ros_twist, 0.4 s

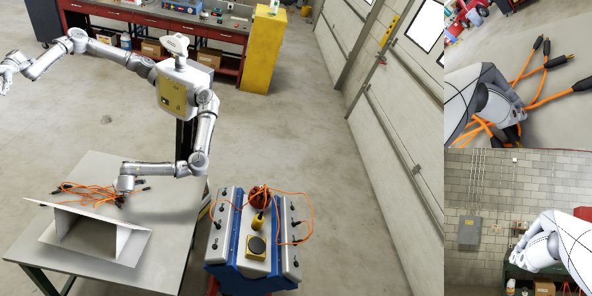R 822 -288 543, 43 73 -54, 74 6 67, 0, tips 18 47 134, 18 56 135, 6 47 76, -11 44 68. L 628 117 17, 0 0 -100, 30 95 0, 0, tips 17 -39 135, 18 -57 136, 7 -48 68, -11 -46 61. Base. Camera 1156 896 1200, -67 -33 -66, -55 83 14

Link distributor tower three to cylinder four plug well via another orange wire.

right_twist: {linear: {x: 0.000, y: 0.000, z: 0.000}, angular: {x: 0.00, y: 0.00, z: 0.00}}
right_gripper: {position: 0.000}
right_thumb: {thumb_x: -0.010, thumb_y: -0.050, thumb_z: 0.019}
right_index: {index_x: -0.010, index_y: 0.049, index_z: 0.023}
right_middle: {middle_x: 0.000, middle_y: 0.000, middle_z: -0.010}
right_ring: {ring_x: 0.000, ring_y: 0.003, ring_z: -0.010}
left_twist: {linear: {x: 0.000, y: 0.000, z: 0.000}, angular: {x: 0.00, y: 0.00, z: 0.00}}
left_gripper: {position: 0.014}
left_thumb: {thumb_x: -0.017, thumb_y: 0.128, thumb_z: 0.044}
left_index: {index_x: -0.024, index_y: -0.136, index_z: 0.051}
left_middle: {middle_x: 0.000, middle_y: 0.000, middle_z: 0.022}
left_ring: {ring_x: 0.000, ring_y: 0.007, ring_z: 0.026}
cmd_vel: {linear: {x: 0.000, y: 0.000}, angular: {z: 0.000}}
